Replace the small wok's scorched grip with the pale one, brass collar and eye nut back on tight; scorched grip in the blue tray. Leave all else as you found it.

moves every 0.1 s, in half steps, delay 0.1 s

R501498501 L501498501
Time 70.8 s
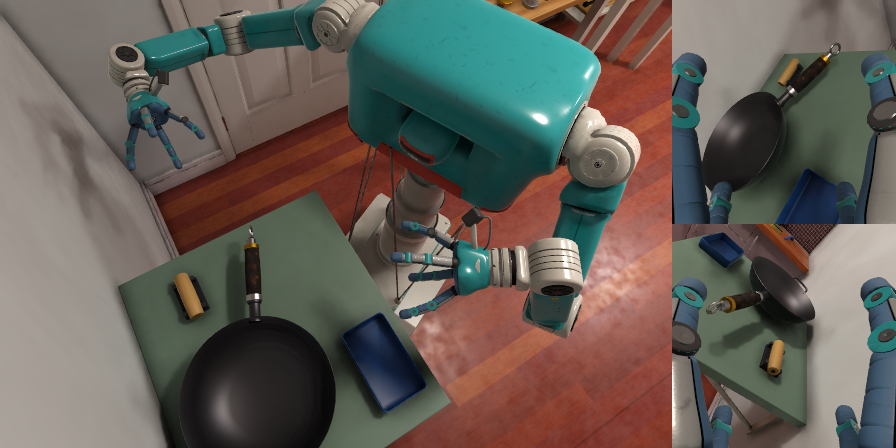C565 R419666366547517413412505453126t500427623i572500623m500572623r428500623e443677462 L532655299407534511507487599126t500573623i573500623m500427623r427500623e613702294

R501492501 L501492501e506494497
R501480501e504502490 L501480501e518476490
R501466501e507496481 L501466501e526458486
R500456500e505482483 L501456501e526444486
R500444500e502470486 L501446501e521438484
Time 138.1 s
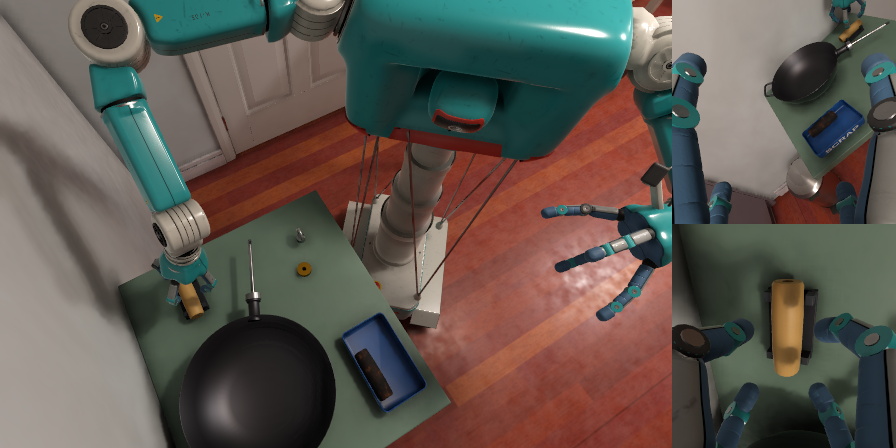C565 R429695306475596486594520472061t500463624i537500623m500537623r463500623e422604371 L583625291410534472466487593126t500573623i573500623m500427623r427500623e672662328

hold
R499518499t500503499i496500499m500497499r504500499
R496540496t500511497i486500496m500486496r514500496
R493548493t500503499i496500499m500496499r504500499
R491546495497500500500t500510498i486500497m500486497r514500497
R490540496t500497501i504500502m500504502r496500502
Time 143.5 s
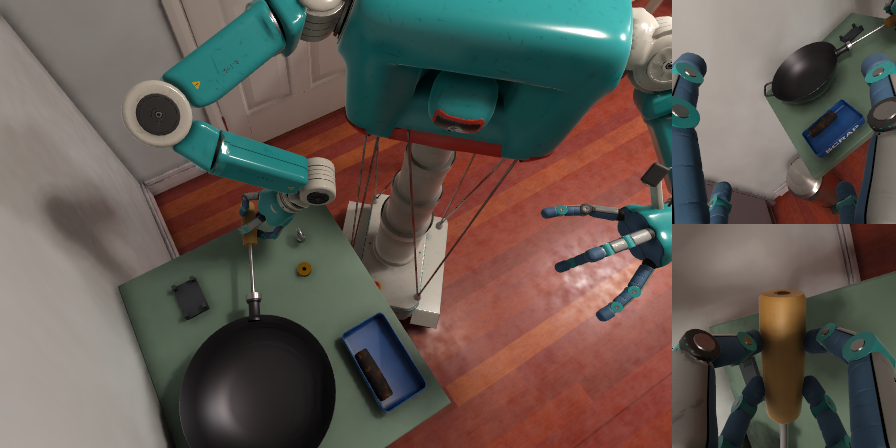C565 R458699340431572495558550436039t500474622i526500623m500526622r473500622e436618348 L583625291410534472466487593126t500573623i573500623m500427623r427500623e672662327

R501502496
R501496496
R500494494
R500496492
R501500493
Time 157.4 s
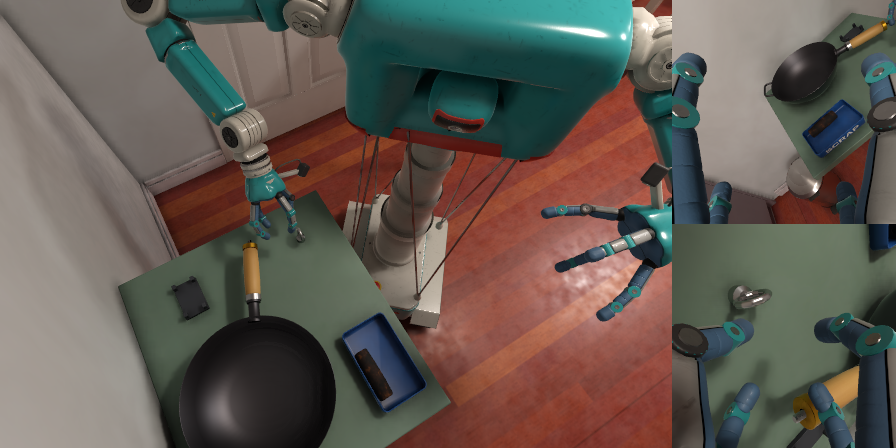C565 R474697338525583451440473424060t500463623i537500623m500536623r464500623e418630415 L583625291410534472466487593126t500573623i573500623m500427623r427500623e672662328

R539498496559502525500e517580371
R537498496553506531500e530576363
R531498496548506531500e537556367
R521498498533506523500e531528403
R508496500516502512500
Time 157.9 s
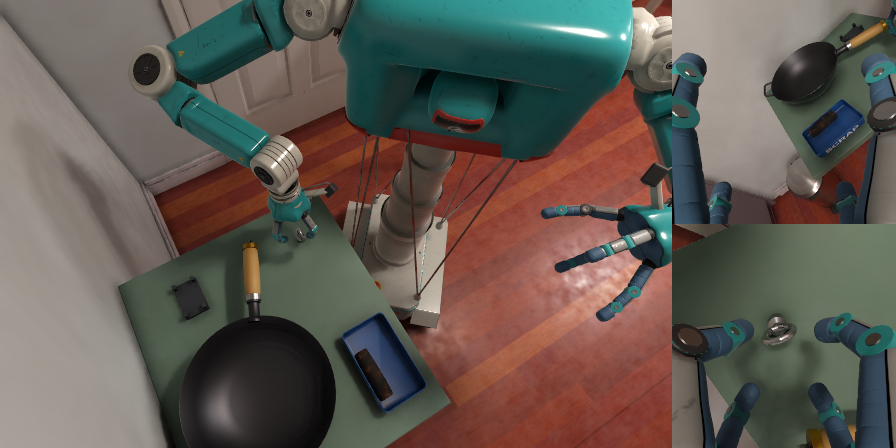C565 R483698338503600496441499420060t500463623i537500623m500536623r464500623e425646383 L583625291410534472466487593126t500573623i573500623m500427623r427500623e672662328

hold
hold
hold
R500522500
R501544501
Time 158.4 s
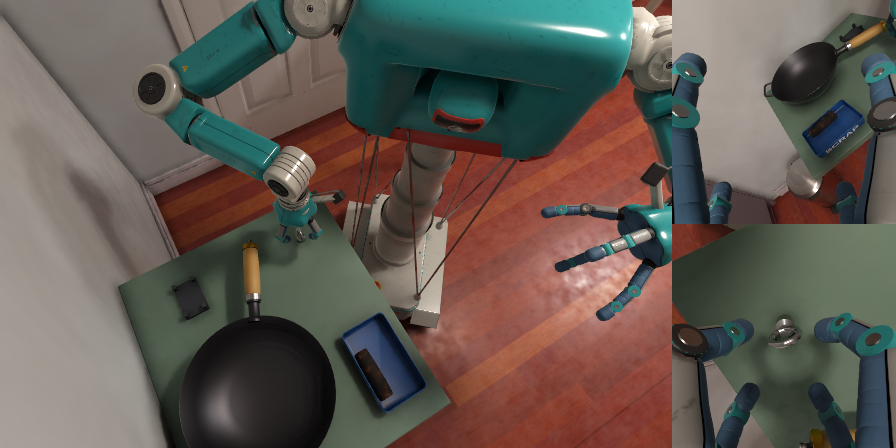C565 R484698338500600500440500420060t500463623i537500623m500536623r464500623e426646382 L583625291410534472466487593126t500573623i573500623m500427623r427500623e672662328

R503556503
R501556501
R501546501
R500530500
R499514501
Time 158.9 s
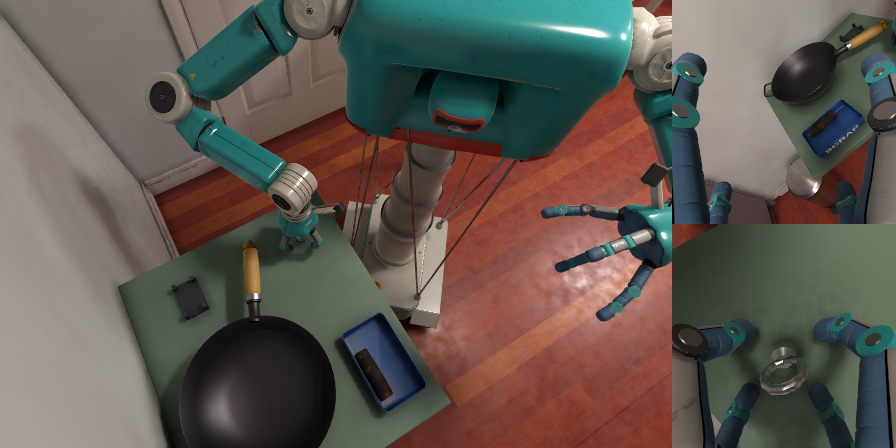C565 R484712338500600500440500420060t500463623i537500623m500536623r464500623e428652384 L583625291410534472466487593126t500573623i573500623m500427623r427500623e672662328

hold
R501498501
hold
Rt500504500i496500500m500496500r503500500
Rt500512500i488500500m500488500r511500500
hold
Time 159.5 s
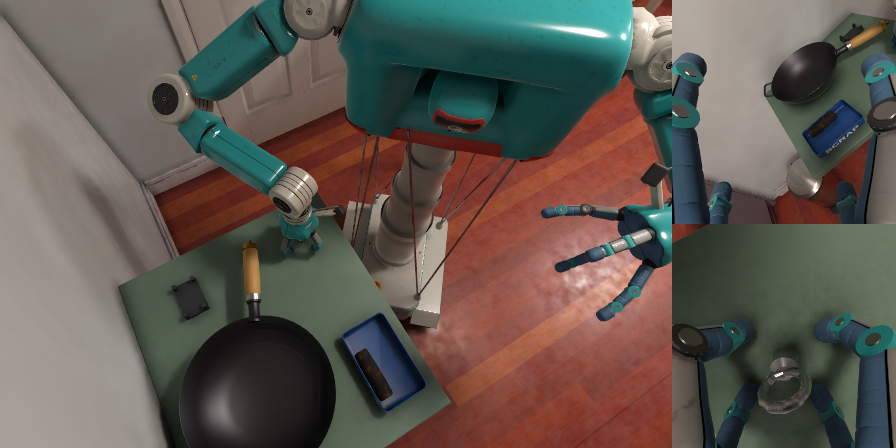C565 R484714338500600500440500420059t500464623i537500623m500536623r464500623e429653384 L583625291410534472466487593126t500573623i573500623m500427623r427500623e672662328

Rt500512500i488500500m500488500r511500500
Rt500512500i488500500m500488500r511500500
Rt500511500i488500500m500488500r511500500
Rt500512500i488500500m500488500r511500500
Rt500505500i494500500m500495500r510500500
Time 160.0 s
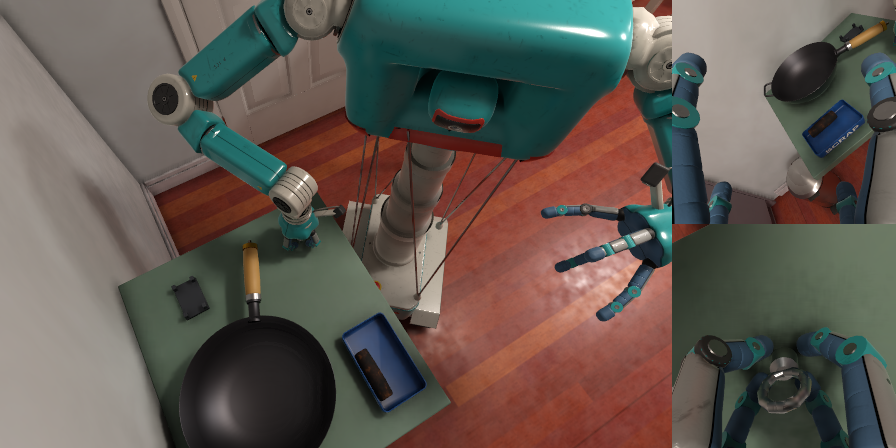C565 R484714338500600500440500420021t500484623i518500624m500518623r481500623e429653384 L583625291410534472466487593126t500573623i573500623m500427623r427500623e672662328

Rt500503500i494500500m500494500r505500500
Rt500502499i497500499m500496499r501500500
Rt500512494i483500491m500482491r514500492
Rt500520487i473500480m500472480r526500482
R499494501t500521487i472500480m500471479r527500481
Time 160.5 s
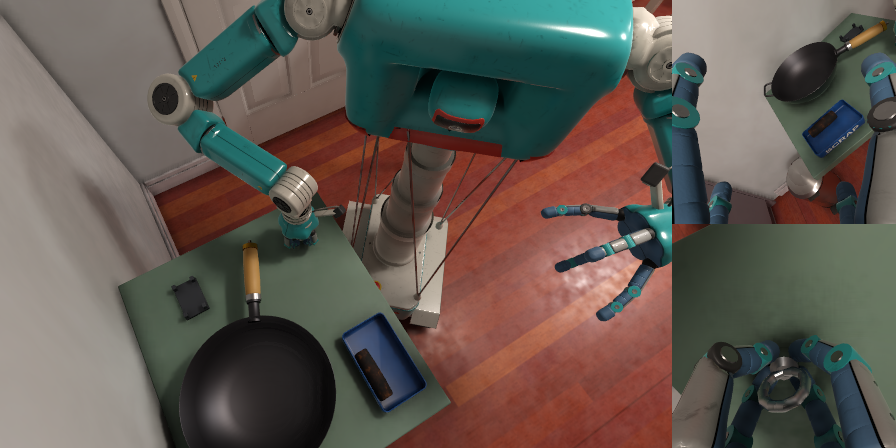C565 R484714338500600500440500420014t500487623i513500623m500514624r486500623e429653384 L583625291410534472466487593126t500573623i573500623m500427623r427500623e672662328

R496472502497502494500t500519488i475500482m500473481r524500483
R492450503494504486500t500518489i476500484m500474482r524500484
R480454509488508469500
R468470514479510453500
R459480517473512441500
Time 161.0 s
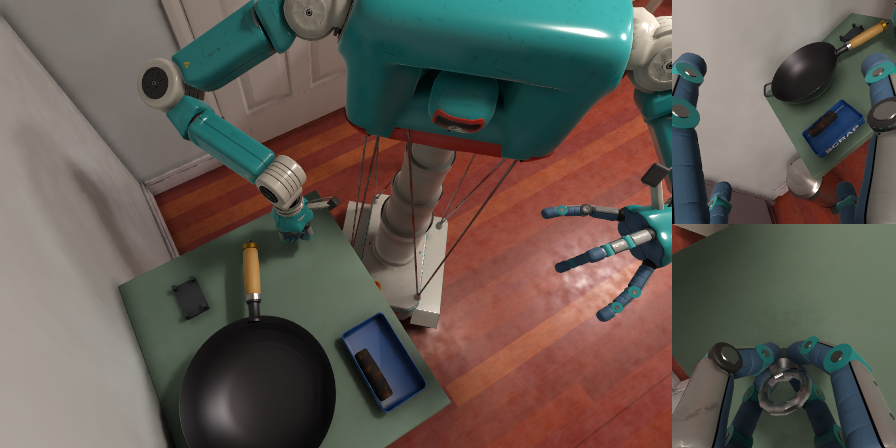C565 R482706339511599495438503422013t500488623i512500623m500514623r487500622e424646391 L583625290410534472466487593126t500573623i573500623m500427623r427500623e672662328

R462484517471514437500
R464486512471516440500e493440595
R463488507470518444500e513492597
R463490507470524444500e537548609
R465492511470530444500e561586613
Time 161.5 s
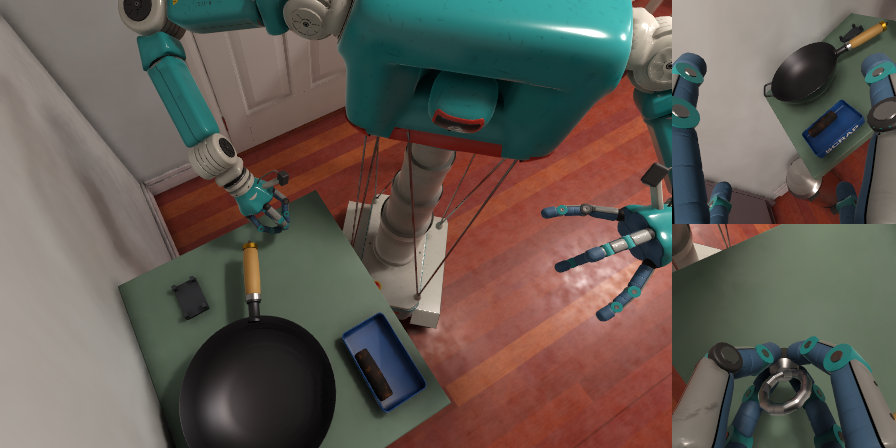C565 R473702341557576468434519427013t500488623i512500623m500514623r487500622e419631420 L583625291410534472466487593126t500573623i573500623m500427623r427500623e672662328

R468494511470538450500e575590604
R471496508473544456500
R475496504478550460500
R477498503479554461500
R477500503480554462500
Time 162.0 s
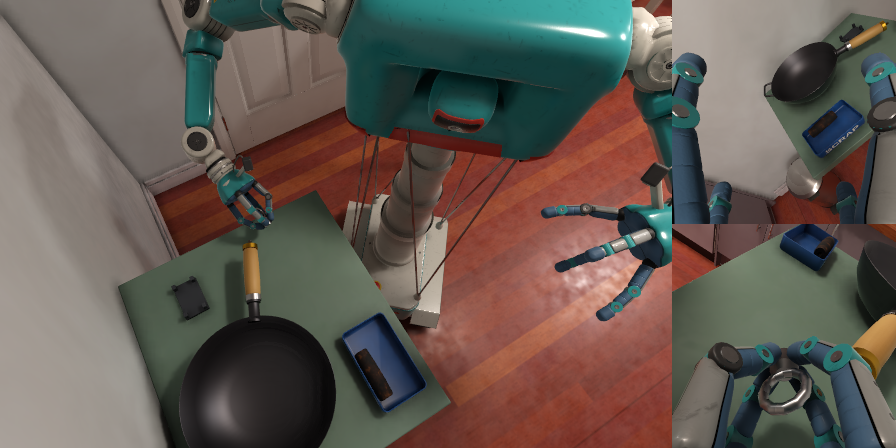C565 R464700342563534430423535447013t500488623i512500623m500514623r487500622e439652446 L583625291410534472466487593126t500573623i573500623m500427623r427500623e672662328

R479500502482554464500
R482500499483556462500
R483500498483554465500e631562513
R488498486486540474500e602552494
R495498473492526482500
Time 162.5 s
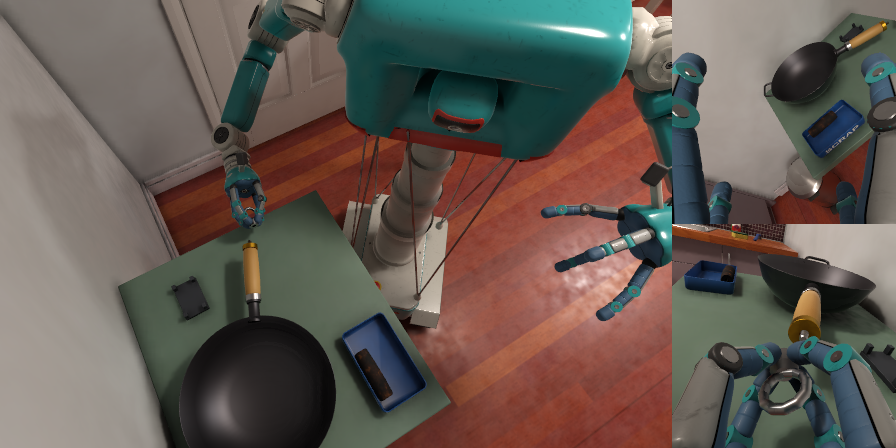C565 R457700342522503403421559483013t500488623i512500623m500514623r487500622e474672455 L583625291410534472466487593126t500573623i573500623m500427623r427500623e672662328

R498498476495512490500
R501498490
hold
hold
R501498499495500534500
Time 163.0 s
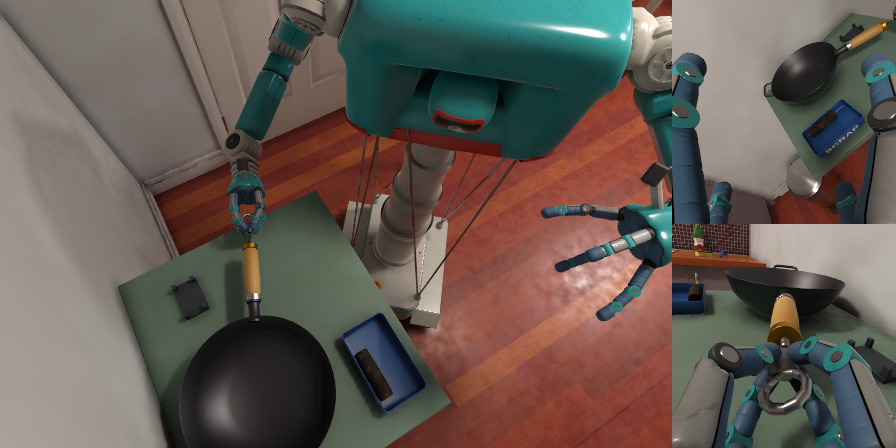C565 R456700338515498401423563488013t500488623i512500623m500514623r487500622e477675453 L583625291410534472466487593126t500573623i573500623m500427623r427500623e672662328

R500498497491502571500
R501496496487502592500
R501496496487500601500e532516483
R500498494486500605500
R500498494485500609500e533518479
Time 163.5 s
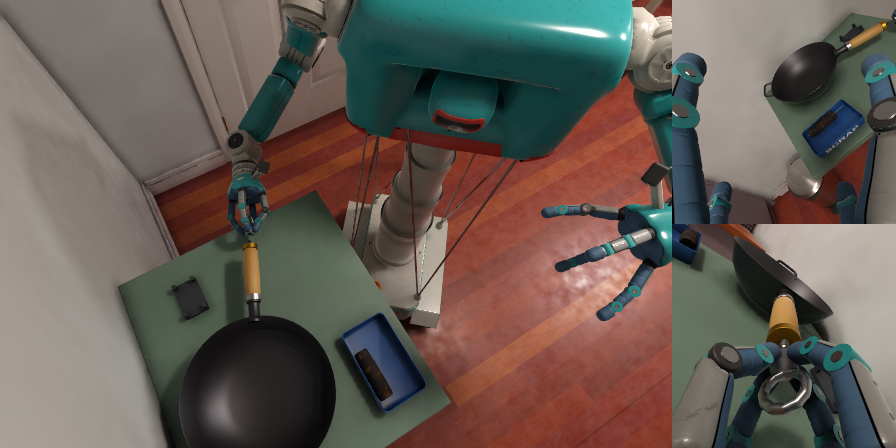C565 R456700338514500401401506486013t500488623i512500623m500514623r487500622e484678450 L583625291410534472466487593126t500573623i573500623m500427623r427500623e672662328

R503498494485500609500
R503496494486500605500
R500496494487500595500
R498498496488500580500
R501498499493500548500
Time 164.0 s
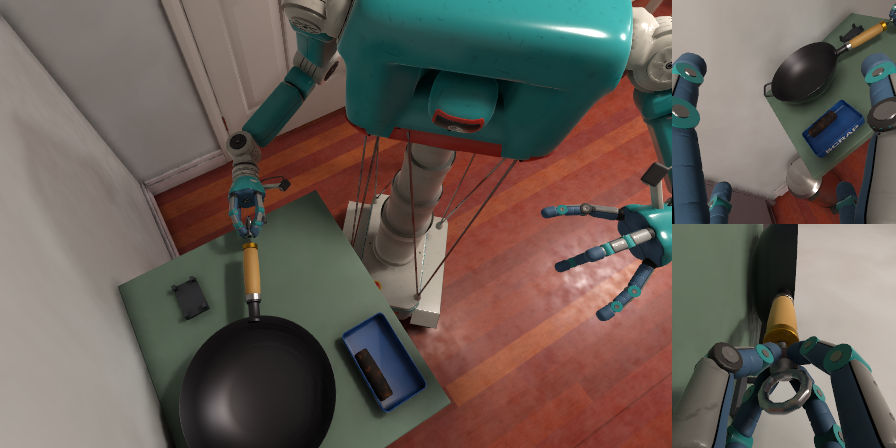C565 R456700336514500401446416492013t500488623i512500623m500514623r487500622e495683443 L583625291410534472466487593126t500573623i573500623m500427623r427500623e672662328

hold
R499498501
hold
R500498500
R501500499
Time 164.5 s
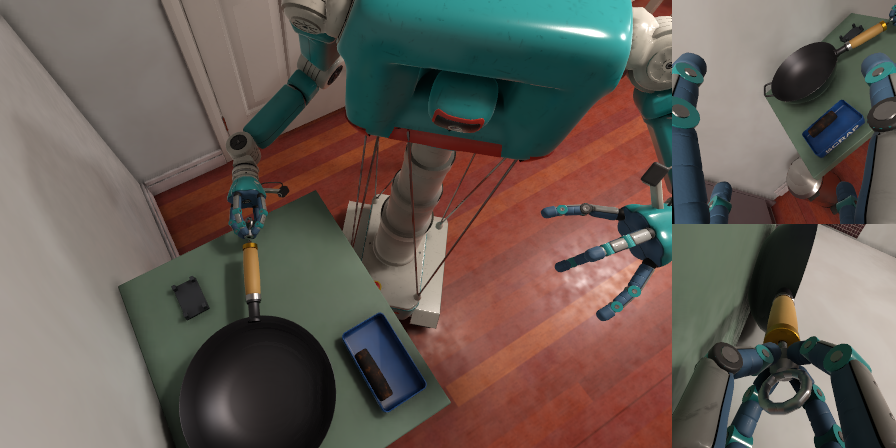C565 R456700336514500401458409494013t500488623i512500623m500514623r487500622e496683443 L583625291410534472466487593126t500573623i573500623m500427623r427500623e672662328

R501500496497500500500
R500500494
R501498493i476499484m500473481
R503498494
R501498493
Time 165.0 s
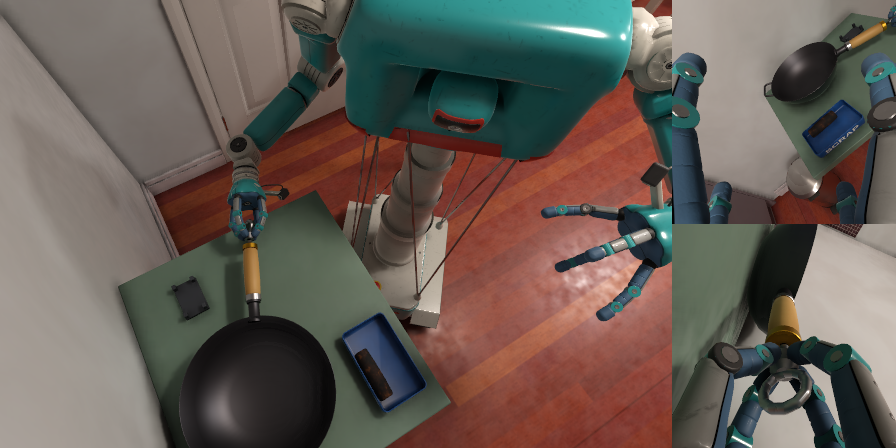C565 R457700334514499401458409495012t500488623i512500623m500513623r487500622e496684441 L583625291410534472466487593126t500573623i573500623m500427623r427500623e672662328

R501498490
R502498489
R501498490501500493500
R501498493502500483500
R501498493505500466500e483496506
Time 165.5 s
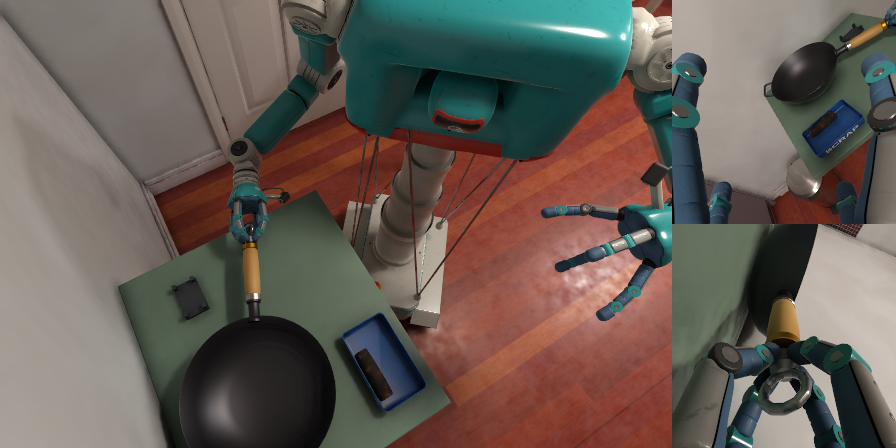C565 R457700332514499401456410495012t500488623i512500623m500513623r487500622e495685440 L583625291410534472466487593126t500573623i573500623m500427623r427500623e672662328

R501498493508500447500
R501496496512500423500
R503496497514500401500
R503496497515500391500
R503496497514500389500e458486518
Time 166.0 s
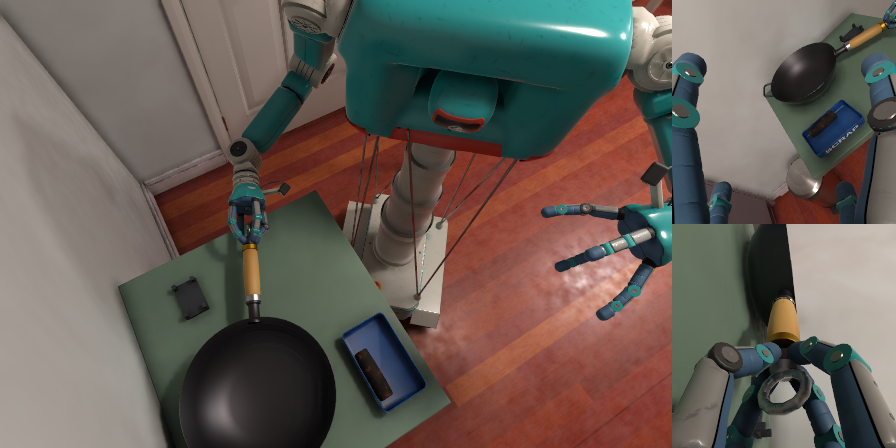C565 R457700332513500401410457488012t500488623i512500623m500513623r487500622e488682444 L583625291410534472466487593126t500573623i573500623m500427623r427500623e672662328

R503496497514500389500
R500496497515500388500
R500494497515498388500
R501494499515498388500
R500496500517500389500e469486507
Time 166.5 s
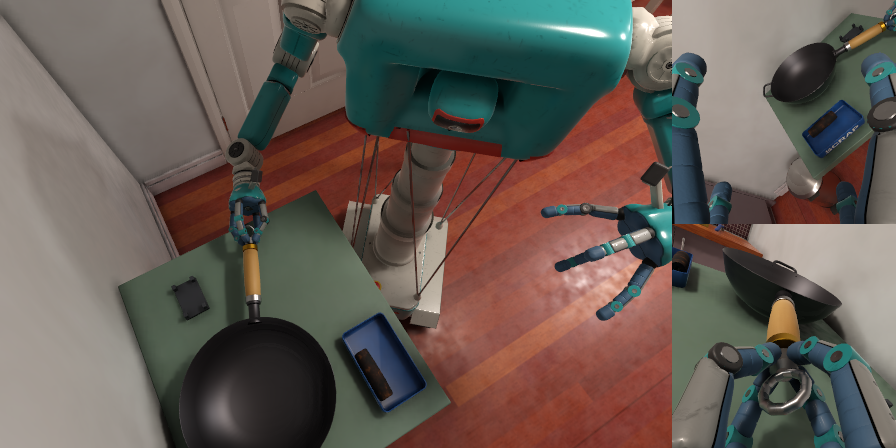C565 R457700331514499401417554488012t500488623i512500623m500514623r487500622e477678448 L583625291410534472466487593126t500573623i573500623m500427623r427500623e672662328

R499496499517500389500e486494503
R499496499514500389500e496500499
R499496499514500392500e496500499
R500496500515500391500e494498500
R500496500515500391500e501500499
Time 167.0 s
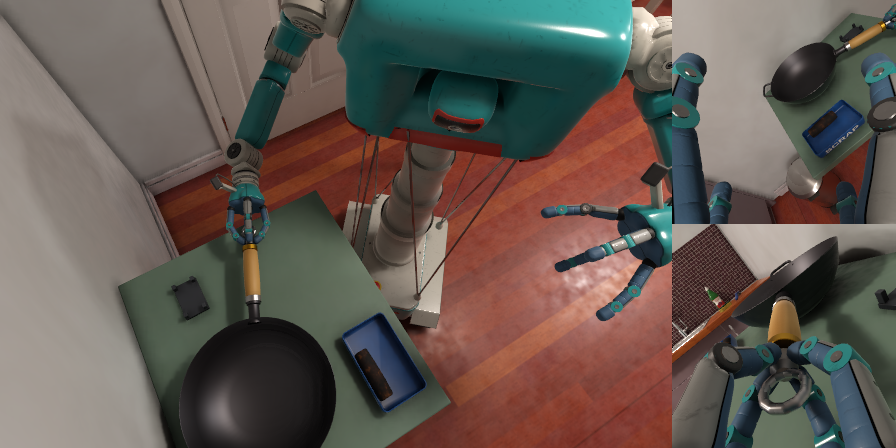C565 R457700331514499401502600500013t500488623i512500623m500514623r487500622e474677449 L583625291410534472466487593126t500573623i573500623m500427623r427500623e672662328

R500496500515500391500e504502498
R500496500515500391500e501502499
R500498500517500389500e497500500
R500498500515500396500e501502499
R500498503509500435500
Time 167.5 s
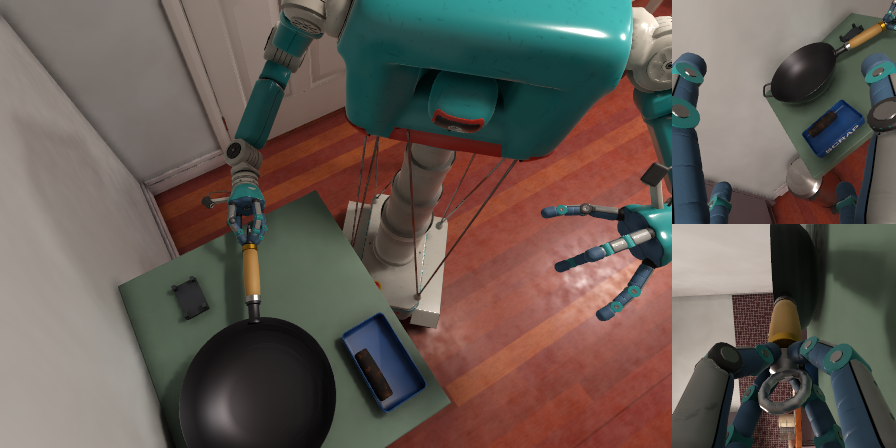C565 R457700331514500401585551512013t500488623i513500623m500514623r487500622e474677449 L583625291410534472466487593126t500573623i573500623m500427623r427500623e672662328

R499496504502500474500
R500496508
R499496513
hold
Rt500519488i476499484r524499484
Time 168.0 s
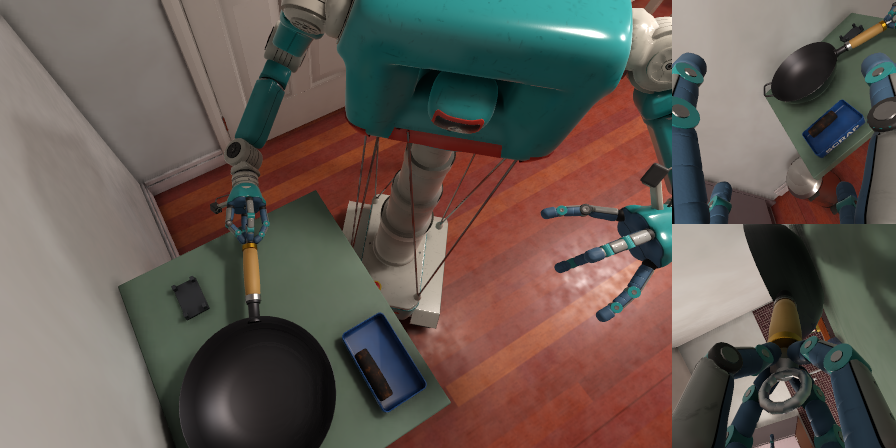C565 R457700332514500401594532513013t500488623i513500623m500514623r487500622e475677449 L583625291410534472466487593126t500573623i573500623m500427623r427500623e672662327

Ri476499484r524499484
Ri476499484r524499484
Ri476499484r524499484
R500496503500500503500t500512494i485499492m500482490r515499492
R500498503500500506500t500502499i497500499m500497499r503500499
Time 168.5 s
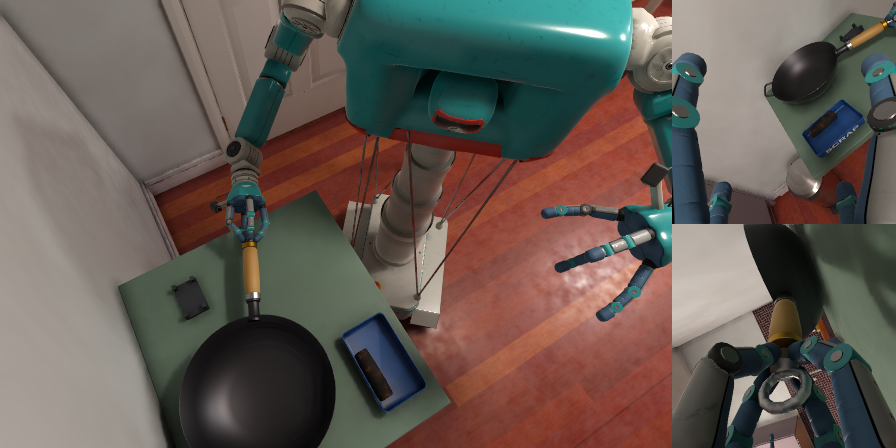C565 R456700332514499401594532513013t500488623i513500623m500514623r487500622e475676449 L583625291410534472466487593126t500573623i573500623m500427623r427500623e672662327

R500498503498498514500t500499500i501500500m500501500r499500500
R500498503495498531500t500498500i502500500m500502500r498500500
R501498501492500558500t500497499i503500499m500503499r497500499
R501498501487500587500t500494499i506500499m500506499r494500499
R500498500483500605500t500491499i508500499m500508499r491500500
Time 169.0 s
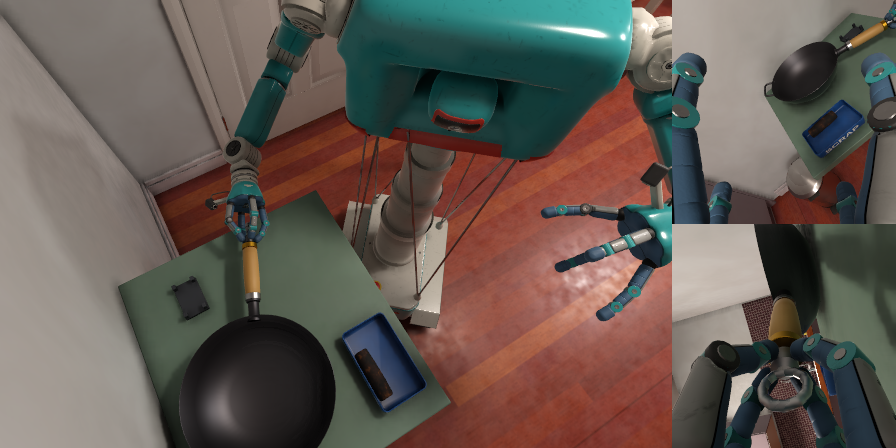C565 R457700333514500401578562511020t500484623i516500623m500517623r484500622e480678448 L583625291410534472466487593126t500573623i573500623m500427623r427500623e672662327

R500498500483500611500t500493500m500506500r494500501
R500498500484500614500t500497500i504500500m500503500r497500501
R500498500484500614500i501500501
R500498500484500614500
R500498500482500612500
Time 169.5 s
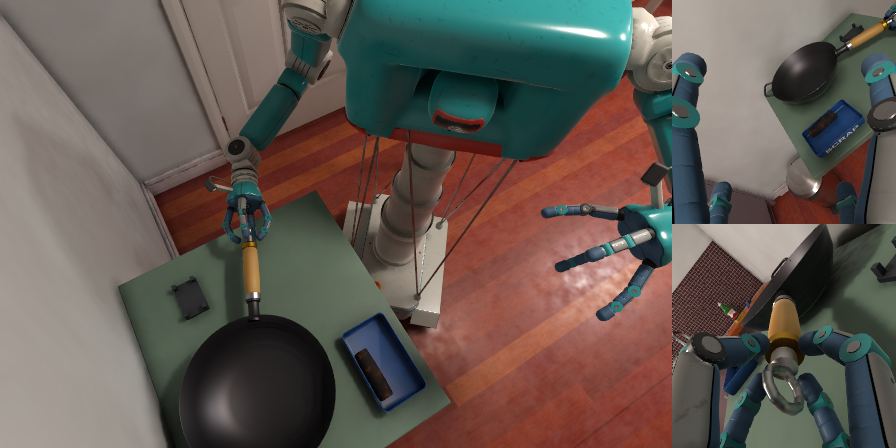C565 R456700333514500401487599498033t500477623i523500623m500523623r477500623e491683443 L583625291410534472466487593126t500573623i573500623m500427623r427500623e672662327

R500498500484500614500
R499498501484500614500
R500496500484498614500
R500498500482498612500
R500498500482500612500
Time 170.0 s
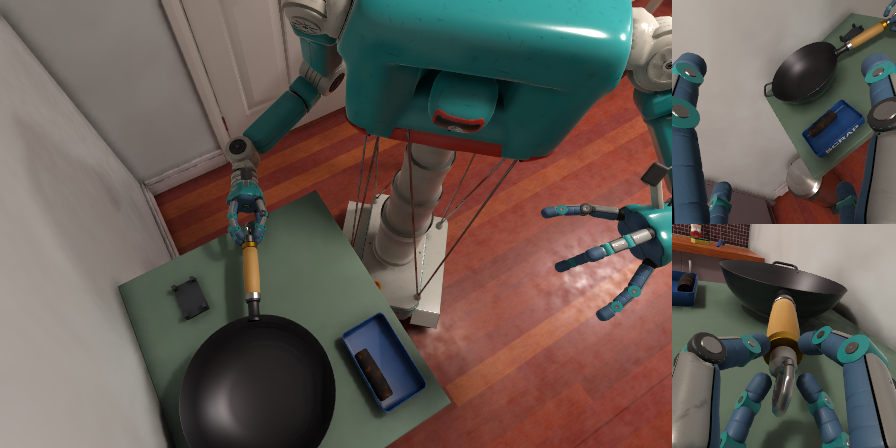C565 R457700333515500401408537486032t500477623i523500623m500523623r477500623e498686437 L583625291410534472466487593126t500573623i573500623m500427623r427500623e672662327

R500498500482500615500
R500498500482500615500
R500498500484500614500
R500498500484500614500
R500496500484500614500
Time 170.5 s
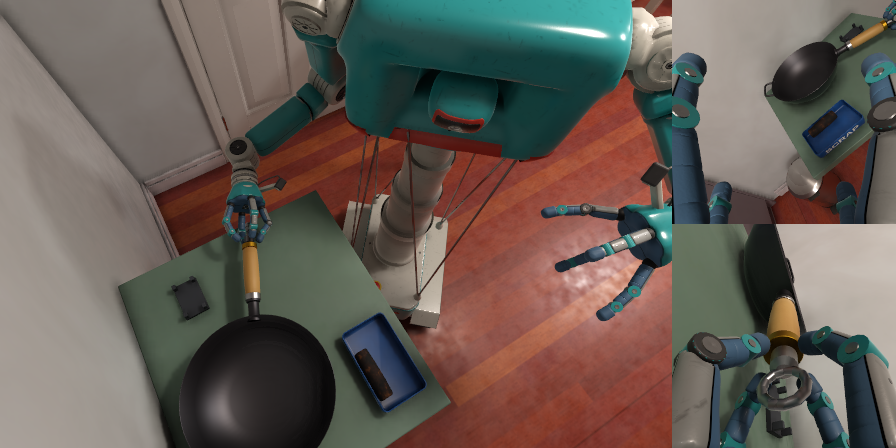C565 R456700333514500401417445488032t500477623i523500623m500523623r477500623e503687433 L583625291410534472466487593126t500573623i573500623m500427623r427500623e672662327

R500498500486500597500
R500498500493500554500
hold
R500496503499500501500
hold
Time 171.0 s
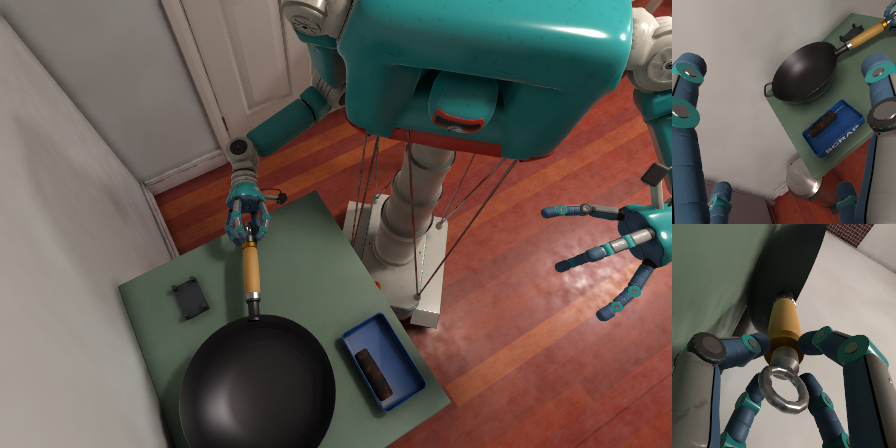C565 R456700332514500401468405495032t500477623i523500623m500523623r477500623e505688431 L583625291410534472466487593126t500573623i573500623m500427623r427500623e672662327

hold
hold
R500498500
hold
hold
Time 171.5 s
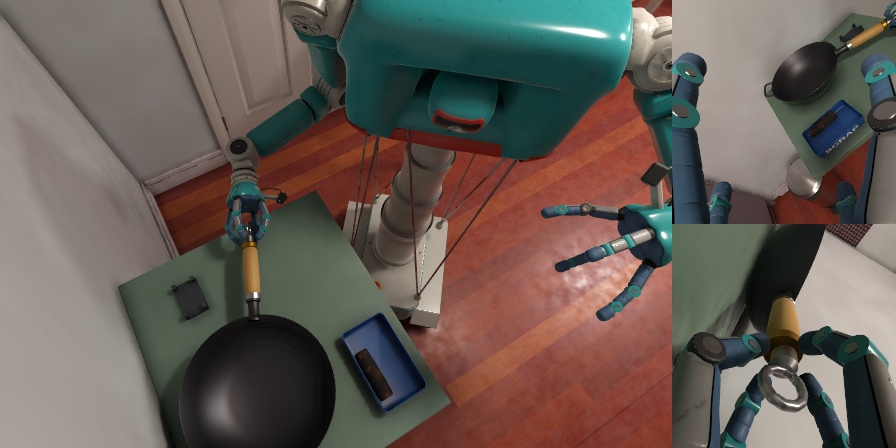C565 R456700333514500401468405496032t500477623i523500623m500523623r477500623e505688430 L583625291410534472466487593126t500573623i573500623m500427623r427500623e672662327

hold
hold
hold
hold
R500498500501500496500t500501500i497500499m500498500r502500500
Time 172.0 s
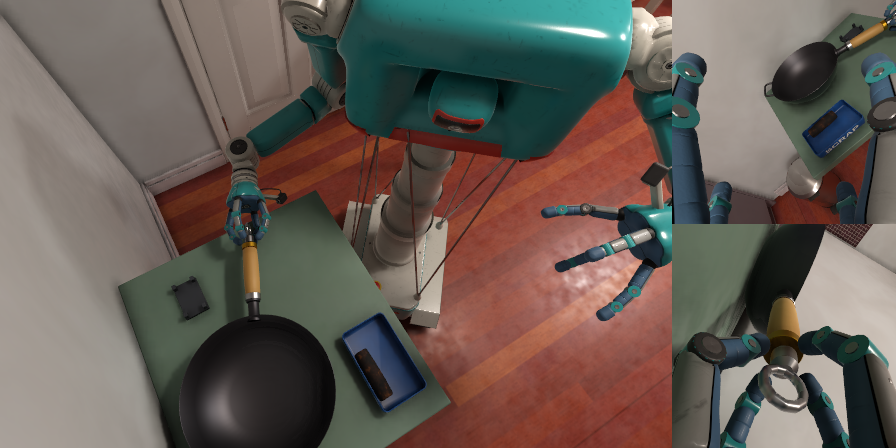C565 R456700333514500401468405496032t500477623i523500623m500523623r477500623e505688430 L583625291410534472466487593126t500573623i573500623m500427623r427500623e672662327

R500498500503500491500t500510500i488500499m500490500r511500500
R501498501502500486500t500511501i488500500m500489500r512500500
R501496501502500474500i492500500r509500500
R500496500508500439500t500506497i489500495m500489495r511500495
R501496499514500403500t500515489i477500484m500478485r523500484
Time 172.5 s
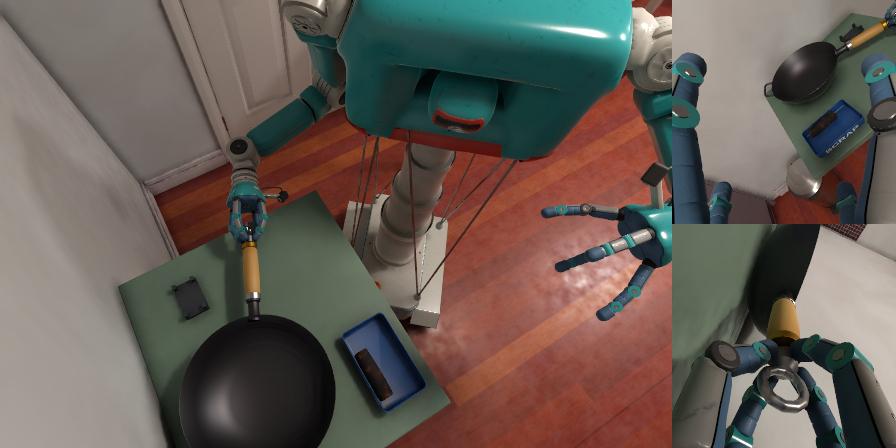C565 R457700333514500401452412493016t500485625i515500624m500514624r486500624e504687431 L583625291410534472466487593126t500573623i573500623m500427623r427500623e672662327

R501498499516500386500m500480486
R501498501516500383500t500514491i480500487m500483489r520500487
R500496503518500382500t500517489i475500482m500478485r525500482
R500496503518500382500t500519488i473500480m500475483r527500480
R500496503518502382500t500521485i470500476m500472479r531500476
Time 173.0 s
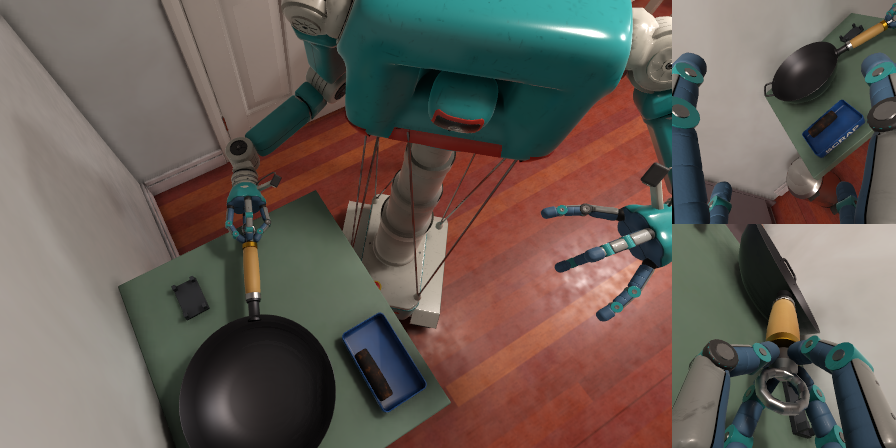C565 R457700332514500401401499486013t500486622i513500622m500512621r487500622e500686436 L583625291410534472466487593126t500573623i573500623m500427623r427500623e672662327

R500496503516502383500t500524483i467500472m500469475r533500472
R500496503515500382500t500524482i466500471m500468473r534500470
R500496503515500382500
R497496503518500382500
R500496503518500382500r534499471
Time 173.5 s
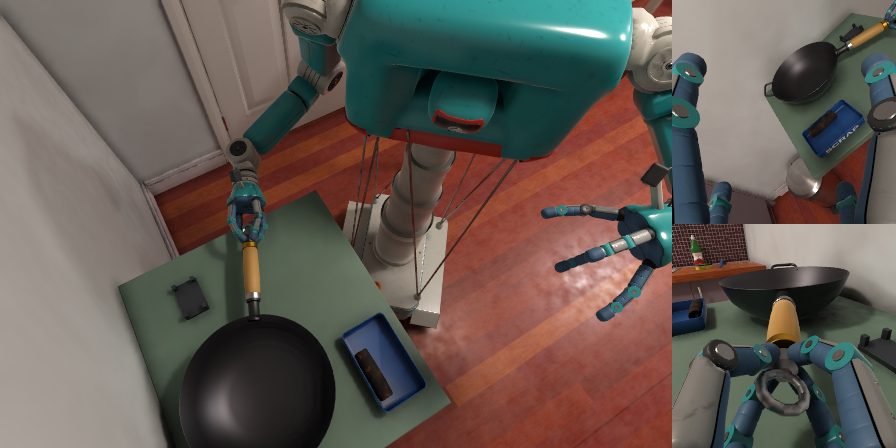C565 R457700332514499401453588493012t500487621i513500622m500512621r487500622e493684441 L583625291410534472466487593126t500573623i573500623m500427623r427500623e672662327

R500496503516500383500e460484525
R500496503516500383500
R500496503518500382500t500521485i468499474m500470477r531499475
R500494503516500381500t500524483i466499471m500468474r534499471
R500494503518500382500r534499471
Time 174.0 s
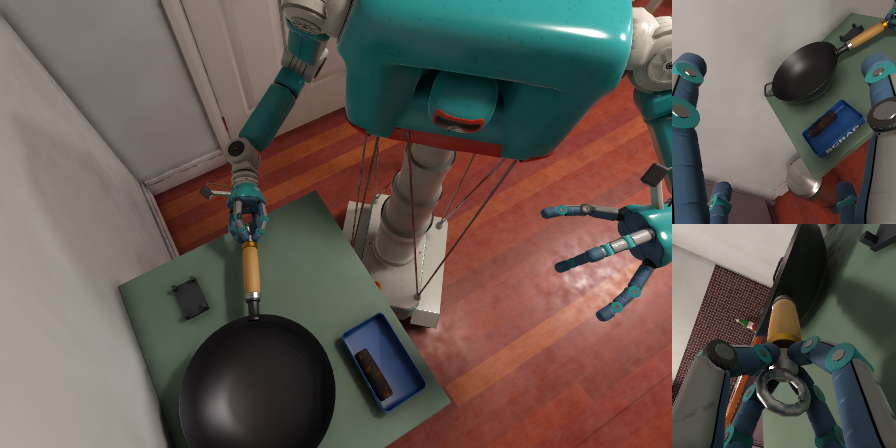C565 R457700332514500401556583508012t500487621i513500622m500512621r487500622e482680447 L583625291410534472466487593126t500573623i573500623m500427623r427500623e672662328

R500496503515500391500i466499470m500468473r534499471
R500496503511502430500i466499470r534499471
hold
R500496503500500497500
hold
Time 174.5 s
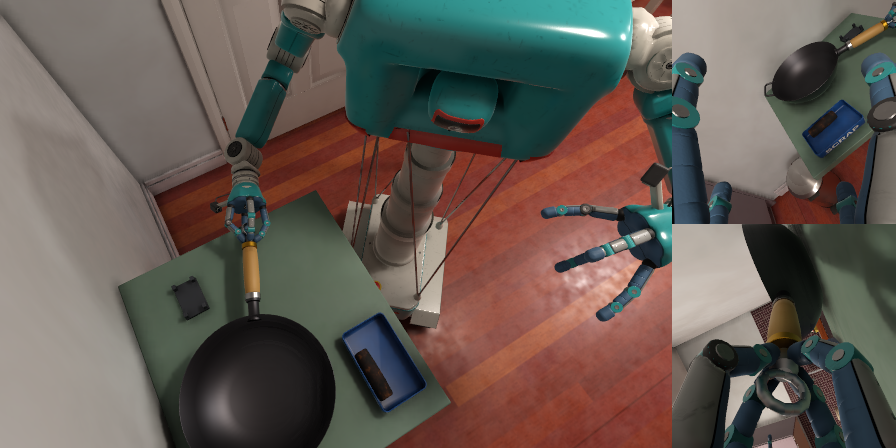C565 R457700332514500401594533513012t500487621i513500622m500512621r488500622e476677449 L583625291410534472466487593126t500573623i573500623m500427623r427500623e672662328

hold
hold
hold
hold
Ri466499470m500468474r534499471
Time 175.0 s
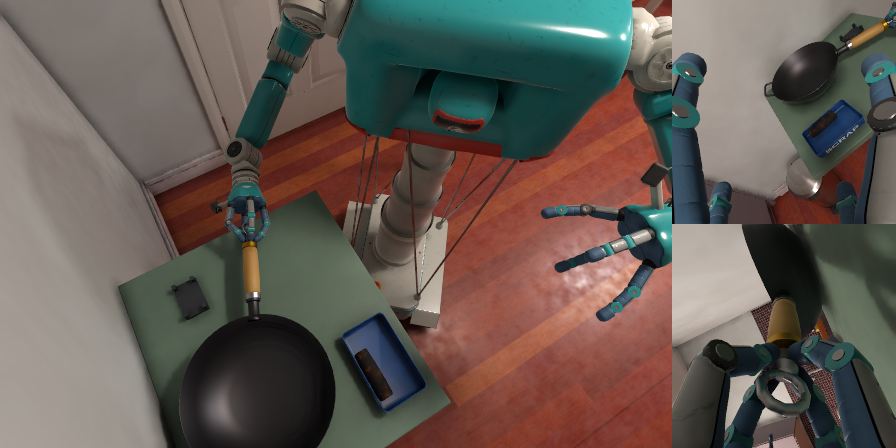C565 R457700332514500401594532513012t500487621i513500622m500512621r488500622e476677449 L583625291410534472466487593126t500573623i573500623m500427623r427500623e672662328

Ri466499470r534499471
Ri466499470r534499471
Ri466499470r534499471
Ri466499470r534499471
Ri466499470r534499471
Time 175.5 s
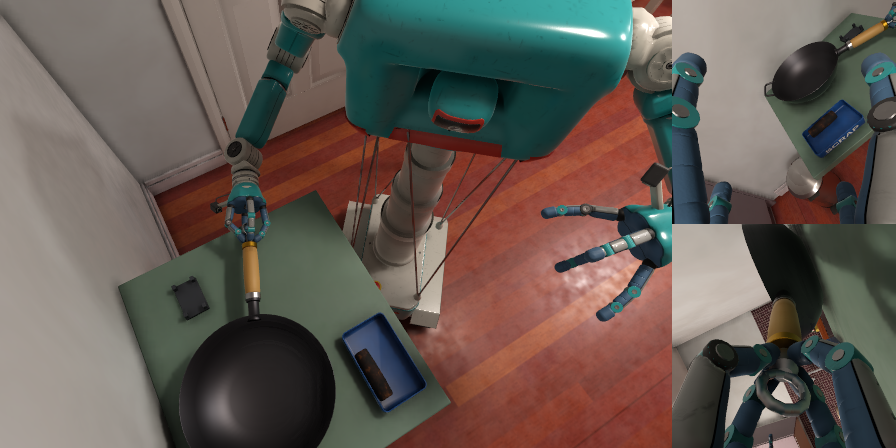C565 R457700332514500401594532513012t500487621i513500622m500512621r487500622e476677449 L583625291410534472466487593126t500573623i573500623m500427623r427500623e672662328

Ri465499470r534499471
Ri465498470r534498471
Rt500518489i473499481m500476484r526499482
R499496504499500504500t500505497i491500496m500492496r509500496
R497496506498500511500t500499500i501500500m500501500r499500500
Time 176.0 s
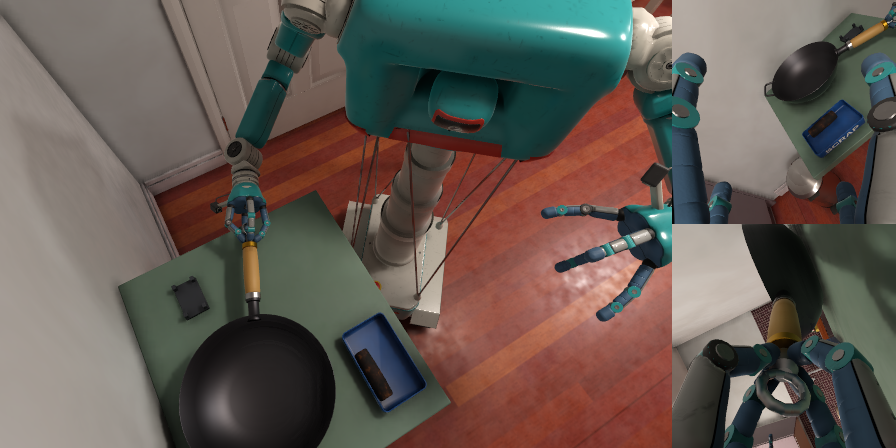C565 R457700332514500401594533513013t500487622i513500622m500512621r487500622e477677449 L583625291410534472466487593126t500573623i573500623m500427623r427500623e672662328

R497496506495500528500t500498500i502500500m500502500r498500500
R499496504492500553500t500497499i502500499m500503499r497500499
R500496503488500582500t500496500i504500500m500504500r495500500
R500496500485500604500t500494501i506500500m500506501r493500501
R500498500482500612500i507500500m500507501r494500501
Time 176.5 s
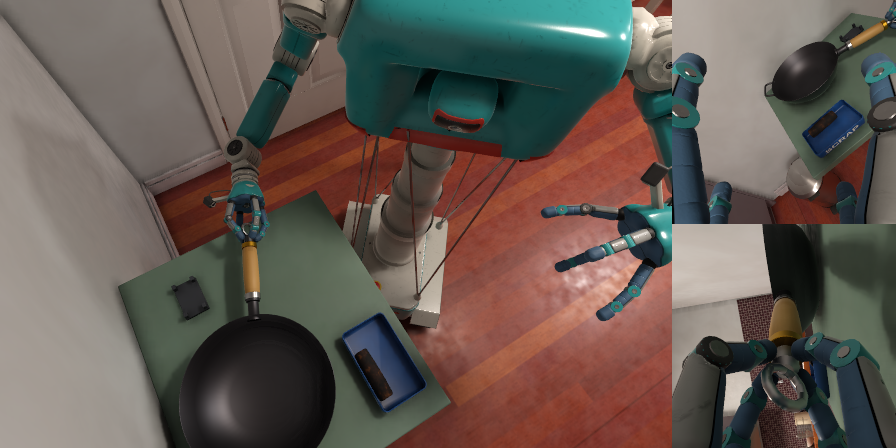C565 R456700333514500401568573509022t500482622i518500623m500517622r483500622e483680447 L583625291410534472466487593126t500573623i573500623m500427623r427500623e672662328

R500500500484500614500i504500500m500505501
R501500501485500612500
R500498500484500614500t500499500r499500500
R500496500484500614500r499500500
R500498500484500614500
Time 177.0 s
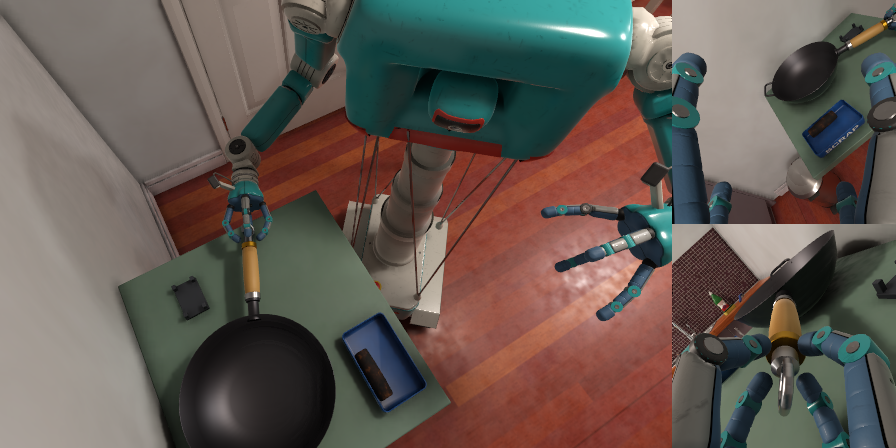C565 R456700333514500401470595495031t500478623i522500623m500523623r478500623e494684441 L583625291410534472466487593126t500573623i573500623m500427623r427500623e672662328

R500498500484498614500
R500498500484498614500
R500498500484500614500
R500496500482500612500
R500496500482500612500
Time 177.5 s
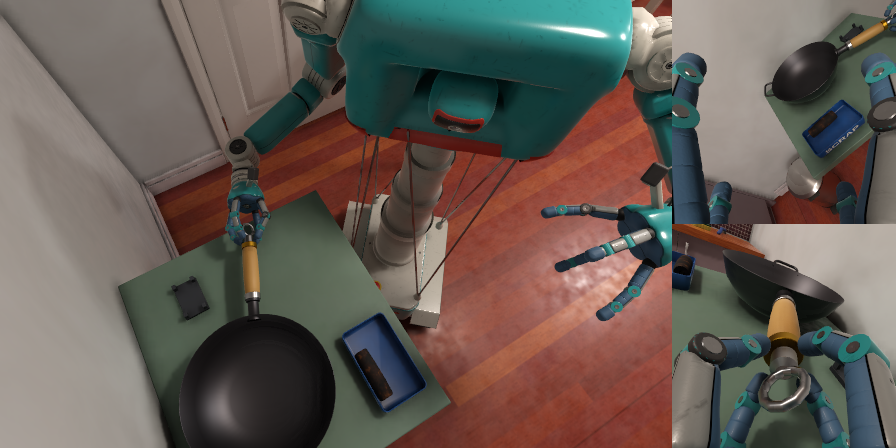C565 R456700333514500401403521486032t500478623i522500623m500523623r478500623e501686435 L583625291410534472466487593126t500573623i573500623m500427623r427500623e672662328

R500498500482500615500
R501498501484500614500
R500498500484500614500
R500498500484500614500
R500498500485500604500
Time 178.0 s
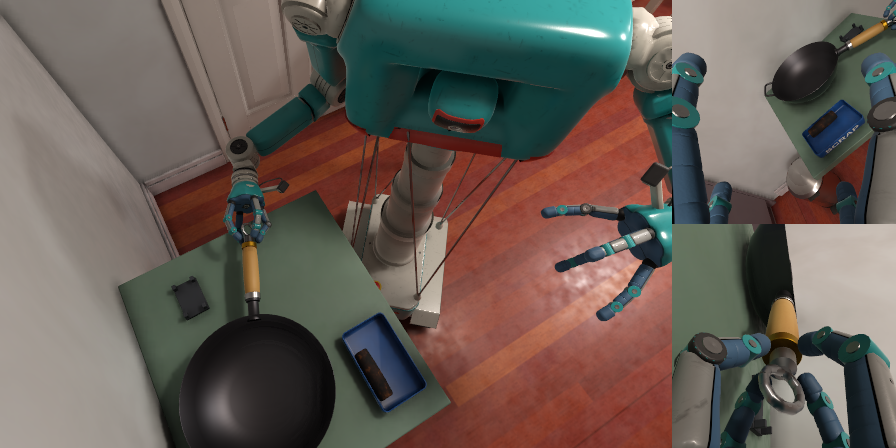C565 R456700333514499401435425491032t500478623i522500623m500523623r478500623e505687431 L583625291410534472466487593126t500573623i573500623m500427623r427500623e672662328

R500498500492500564500
hold
hold
hold
hold
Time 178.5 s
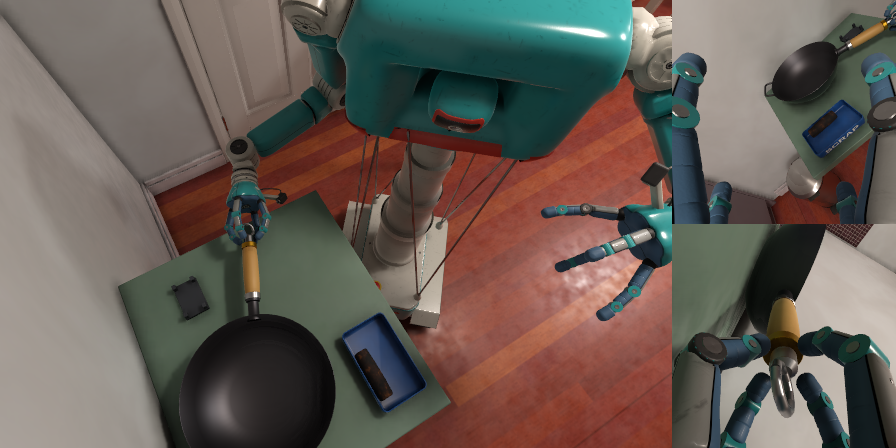C565 R456700333514500401468405495032t500478623i522500623m500523623r478500623e505688430 L583625291410534472466487593126t500573623i573500623m500427623r427500623e672662328

hold
hold
hold
hold
hold
